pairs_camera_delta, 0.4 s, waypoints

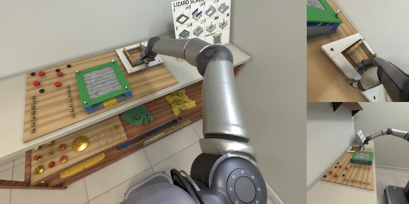R -46 -212 758, 0 56 83, -45 -74 50, 24, tips 13 22 104, 19 59 105, 5 59 105, -8 34 52. Base. Head -27 56. Camera 1415, 0 -56 -83

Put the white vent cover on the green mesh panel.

position x=+0 y=-25 z=-37 rotation rx=+3.7 ry=-1.2 rz=+0.9 grip=-15 thumb thumb_x=+3 thumb_y=+27 thumb_z=-11 index index_x=-1 index_y=-15 index_z=-4 middle middle_x=+0 middle_y=-15 middle_z=-6 ring ring_x=+0 ring_y=+0 ring_z=-3 | base forward=+0 left=+0 turn_left=+0.0
